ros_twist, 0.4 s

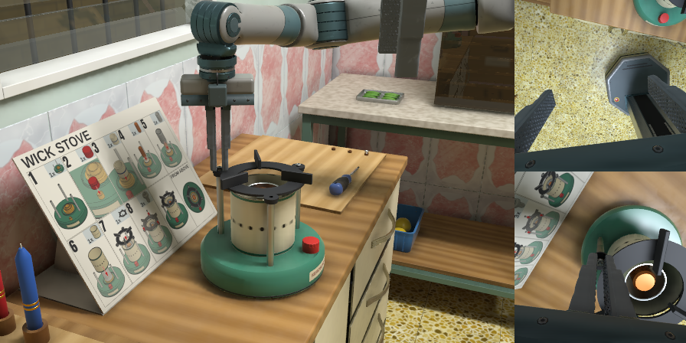R 695 -19 1054, 0 0 -100, -99 -12 0, 10. L 435 275 1318, 0 0 -100, 0 -100 0, 128. Base. Camera 563 993 1455, 6 -92 -38, -100 -6 0

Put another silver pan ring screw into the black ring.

right_twist: {linear: {x: -0.002, y: 0.000, z: 0.000}, angular: {x: -0.01, y: 0.00, z: -0.35}}
right_gripper: {position: 0.007}
left_twist: {linear: {x: 0.000, y: 0.000, z: 0.000}, angular: {x: 0.00, y: 0.00, z: 0.00}}
left_gripper: {position: 0.128}
cmd_vel: {linear: {x: 0.000, y: 0.000}, angular: {z: 0.000}}
